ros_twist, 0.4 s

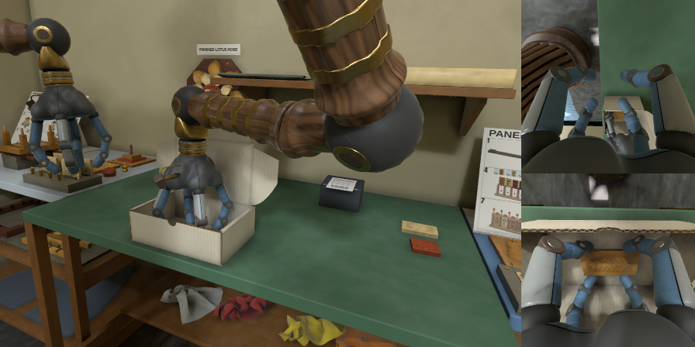R 555 11 26, -1 -1 -100, 70 72 -1, 80, tips 0 -49 179, 50 -1 178, -2 50 178, -51 1 178. L 491 302 155, 0 -14 -99, 70 71 -10, 68, tips 0 44 179, 43 0 179, 0 -44 179, -43 0 178. Base. Camera -14 -394 360, 89 38 -27, 40 -91 4

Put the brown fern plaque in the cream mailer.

right_twist: {linear: {x: 0.000, y: 0.000, z: -0.014}, angular: {x: 0.00, y: 0.00, z: 0.00}}
right_gripper: {position: 0.066}
right_thumb: {thumb_x: 0.000, thumb_y: -0.020, thumb_z: 0.005}
right_index: {index_x: 0.023, index_y: -0.015, index_z: 0.006}
right_middle: {middle_x: -0.017, middle_y: 0.021, middle_z: 0.005}
right_ring: {ring_x: -0.027, ring_y: 0.017, ring_z: 0.006}
left_twist: {linear: {x: 0.000, y: 0.000, z: 0.000}, angular: {x: 0.00, y: 0.00, z: 0.00}}
left_gripper: {position: 0.068}
left_thumb: {thumb_x: 0.000, thumb_y: 0.000, thumb_z: 0.000}
left_index: {index_x: 0.000, index_y: 0.000, index_z: 0.000}
left_middle: {middle_x: 0.000, middle_y: 0.000, middle_z: 0.000}
left_ring: {ring_x: 0.000, ring_y: 0.000, ring_z: 0.000}
cmd_vel: {linear: {x: 0.000, y: 0.000}, angular: {z: 0.000}}
